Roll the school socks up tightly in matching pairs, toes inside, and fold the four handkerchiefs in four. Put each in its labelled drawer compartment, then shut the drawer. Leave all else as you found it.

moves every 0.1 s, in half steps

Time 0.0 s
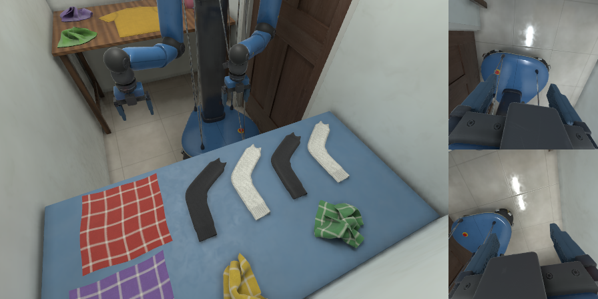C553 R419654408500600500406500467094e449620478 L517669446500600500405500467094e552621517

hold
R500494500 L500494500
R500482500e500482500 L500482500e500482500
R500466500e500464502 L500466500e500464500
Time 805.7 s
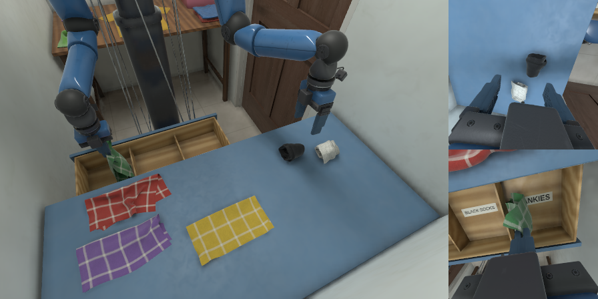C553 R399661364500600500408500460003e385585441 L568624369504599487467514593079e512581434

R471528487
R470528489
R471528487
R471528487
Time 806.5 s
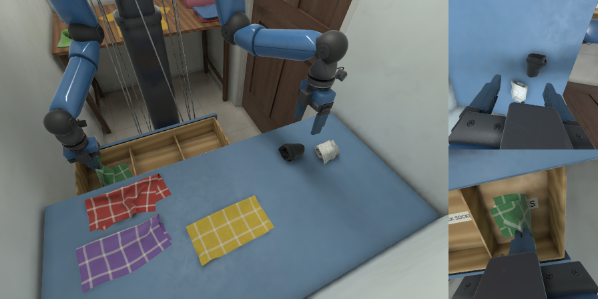C553 R386674359500600500408500460003e390587434 L568624369504599487467514593079e512581434

R473528488
R472528489
R471528487
R475526488
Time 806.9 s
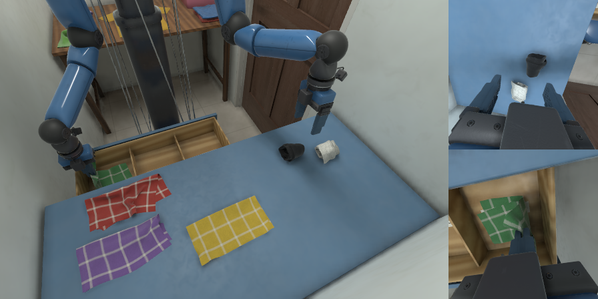C553 R380681356500600500408500460003e391588428 L568624369504599487467514593079e512581434

R476522489
R481518494
R487512494
hold
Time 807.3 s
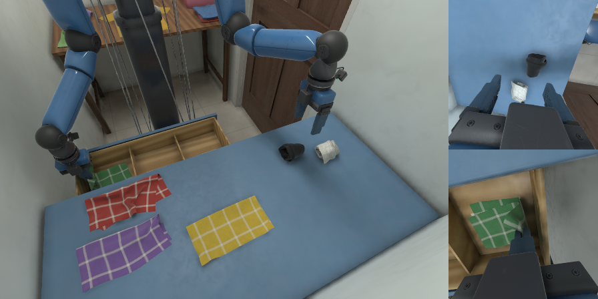C553 R376684354500600500408500460003e391588424 L568624369504599487467514593079e512581434

hold
R500500500
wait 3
R500496500
R498494499
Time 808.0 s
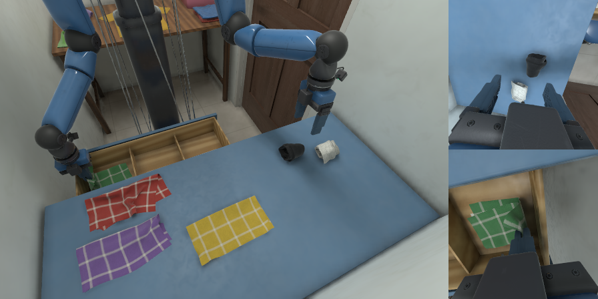C553 R376684354500600500408500460003e391588423 L568624369504599487467514593079e512581434

R495492498
R494490495
R494488495
R494486495
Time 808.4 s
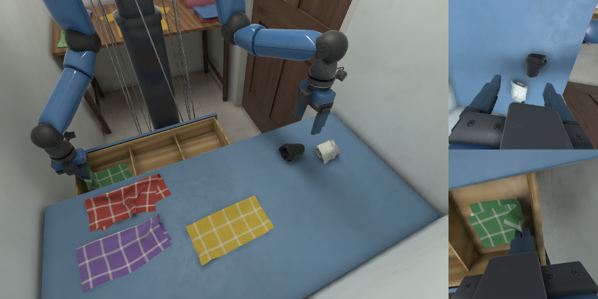C553 R375682353500600500408500460003e391588423 L568624369504599487467514593079e512581434

R494488495
R495488498
R496490498500498500500
R496494498
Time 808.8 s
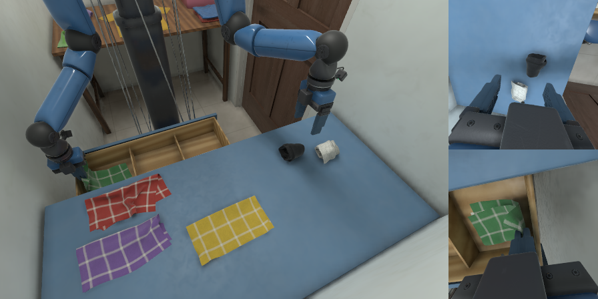C553 R374680353500600500409500459003e391588423 L568624369504599487467514593079e512581434

hold
hold
hold
R504492502
R507482503
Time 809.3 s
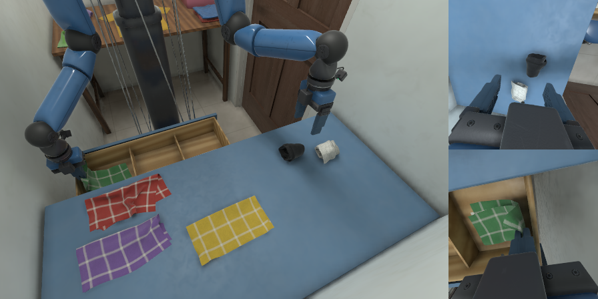C553 R374679352500600500409500459003e391588424 L568624369504599487467514593079e512581434

R511474505
R515468507
R518464508502502501500
R520462509
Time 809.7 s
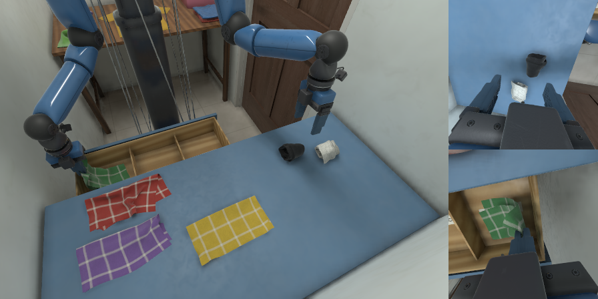C553 R377672354500600500409500460003e392588428 L568624369504599487467514593079e512581434

R522462510
R524462511
R525462512
R525462512
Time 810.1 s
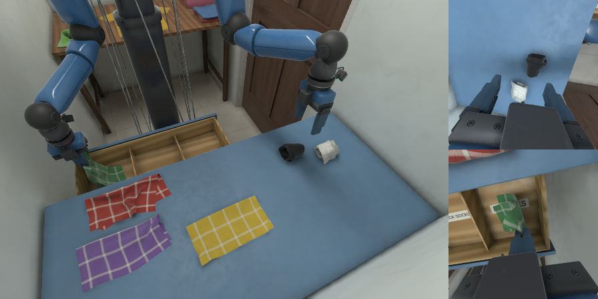C553 R382663356499600500408500460003e391587433 L568624369504599487467514593079e512581434

R527464512
R529466513
R531468514
R533470515
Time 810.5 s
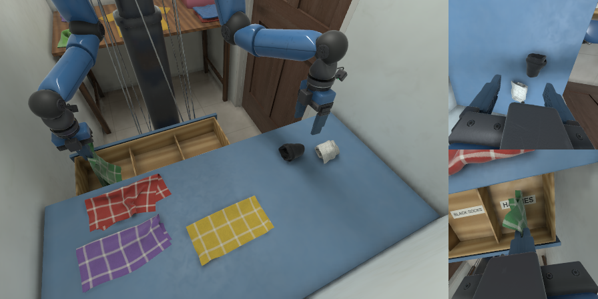C553 R389655359499600500408500460003e390586438 L568624369504599487467514593079e512581434

R535474516
R535478516
R536480517
R540482518
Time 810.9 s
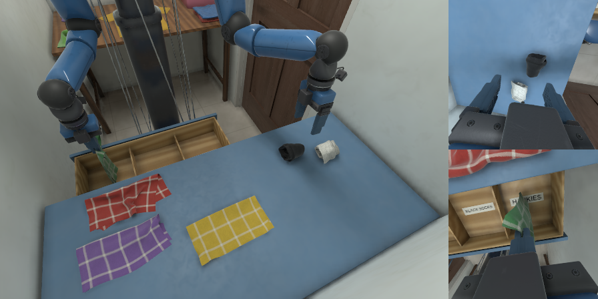C553 R396651362499600500408499460003e386585441 L568624369504599487467514593079e512581434

R542488519
R542492519
R536498517
R531506514
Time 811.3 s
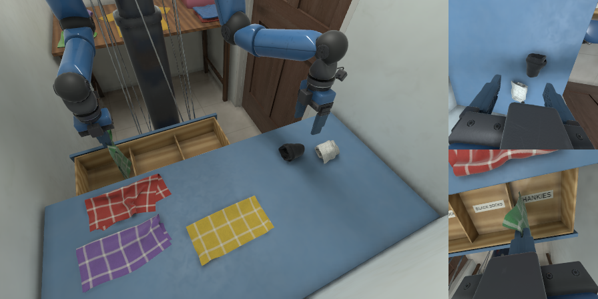C553 R406648366499600500408499460003e381584442 L568624369504599487467514593079e512581434

R525512512
R516510507
R507506503
hold
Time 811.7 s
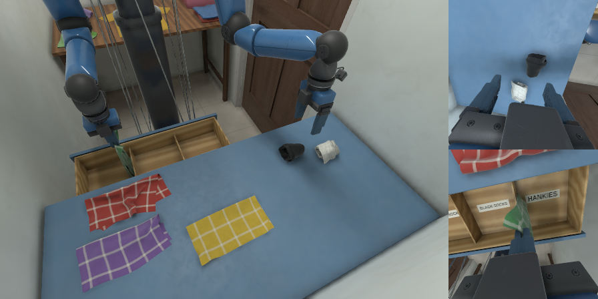C553 R410650368499600501408500460003e379584441 L568624369504599487467514593079e512581434

hold
hold
hold
hold
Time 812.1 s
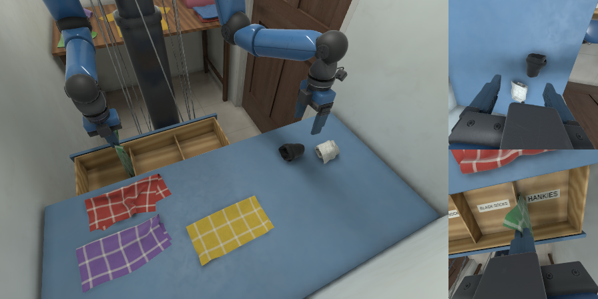C553 R410651368500600501408500460003e379584441 L568624369504599487467514593079e512581434

hold
hold
hold
R498504499
R493508497
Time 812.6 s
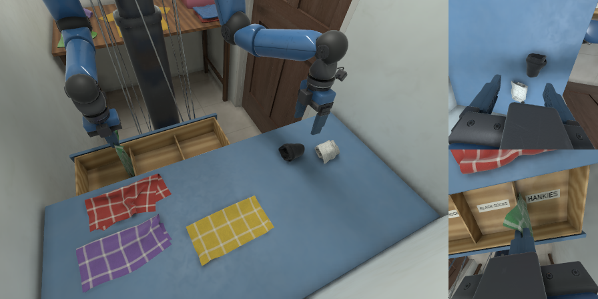C553 R410651368500600501408500460003e379584441 L568624369504599487467514593079e512581434

R487510494498500499500
R483512494
R479514493
R476514491
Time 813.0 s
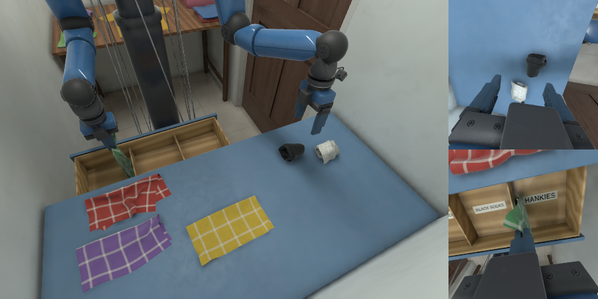C553 R407653367500600500408500460003e381584442 L568624369504599487467514593079e512581434

R475512488
R475510488
R473508488
R473508488
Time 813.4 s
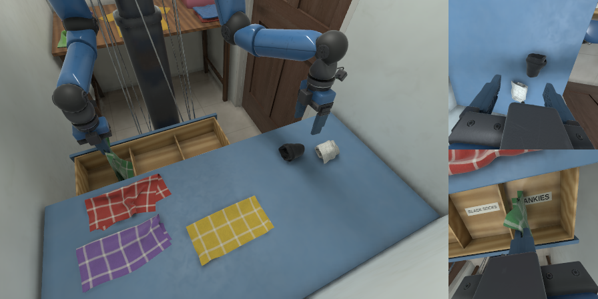C553 R400656364500600500408500460003e384585442 L568624369504599487467514593079e512581434

R473508488
R473508488
R473506488
R473506488
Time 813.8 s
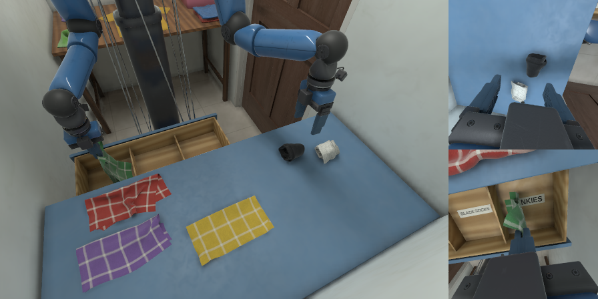C553 R394658361500600500408500460003e388585440 L568624369504599487467514593079e512581434

R475506488
R478504490
R484504493
R488504497
